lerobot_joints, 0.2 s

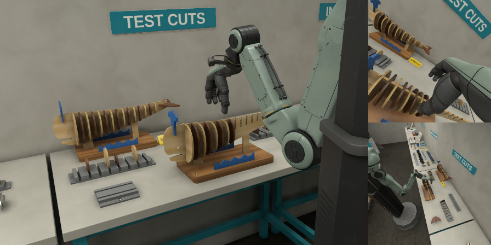R joints -34 9 136 -9 -104 8, 481 249 1025, 7 3 -100, 94 34 8, 85, tips 20 5 149, 27 112 150, 5 106 150, -16 107 146. Torso joints 669. Base. Camera -574 341 1307, 95 2 -31, 1 -100 -5
{"j1.pos": -33.5, "j2.pos": 9.1, "j3.pos": 135.7, "j4.pos": -9.1, "j5.pos": -103.7, "j6.pos": 8.1, "grip.pos": 73, "thumb_x.pos": 19.6, "thumb_y.pos": 5.2, "thumb_z.pos": 148.8, "index_x.pos": 27.1, "index_y.pos": 111.5, "index_z.pos": 150.3, "middle_x.pos": 5.3, "middle_y.pos": 106.2, "middle_z.pos": 150.2, "ring_x.pos": -16.2, "ring_y.pos": 107.0, "ring_z.pos": 145.9, "t1.pos": 668.9, "forward.pos": 0.0, "left.pos": 0.0, "turn_left.pos": 0.0}

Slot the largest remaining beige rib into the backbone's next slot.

{"j1.pos": -39.8, "j2.pos": 14.9, "j3.pos": 133.7, "j4.pos": -13.4, "j5.pos": -108.4, "j6.pos": 10.8, "grip.pos": 74, "thumb_x.pos": 19.7, "thumb_y.pos": 4.7, "thumb_z.pos": 148.7, "index_x.pos": 27.1, "index_y.pos": 109.5, "index_z.pos": 150.3, "middle_x.pos": 5.4, "middle_y.pos": 107.0, "middle_z.pos": 150.3, "ring_x.pos": -16.2, "ring_y.pos": 107.9, "ring_z.pos": 145.8, "t1.pos": 668.8, "forward.pos": 0.0, "left.pos": 0.0, "turn_left.pos": 0.0}
